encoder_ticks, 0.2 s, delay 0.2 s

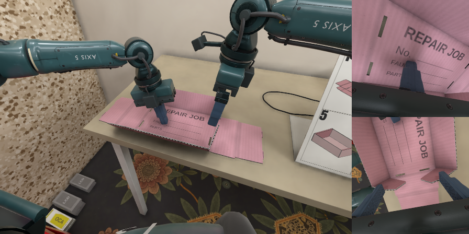R joints 108 13 -95 84 -70 84 -18, 458 24 103, 0 12 -99, 100 -3 0, 110. L joints 99 50 -100 104 -76 73 -118, 455 172 15, 0 -26 -97, 18 -95 26, 0. Torso joints 254. Base. Head 17 42. Camera 107 25 369, 71 22 -67, 30 -95 0
3272,2194,964,3007,1247,3003,1847,110,3172,2617,907,3232,1184,2883,707,0,254,0,0,2048,2246,2531

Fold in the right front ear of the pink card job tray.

3288,2161,939,2975,1243,3061,1840,110,3161,2614,900,3227,1180,2875,703,0,254,0,0,2048,2245,2531
